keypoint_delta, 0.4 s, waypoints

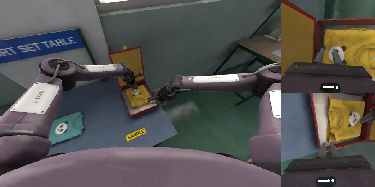R 101 603 357, -22 93 31, -37 -37 85, 15. L -45 623 516, 20 92 34, 37 25 -89, 30. Base. Head 0 54. Camera 694, 0 82 58, 100 0 0

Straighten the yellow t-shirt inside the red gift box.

R469512549516508471506507497 L509485382457508490461509482 B500500500
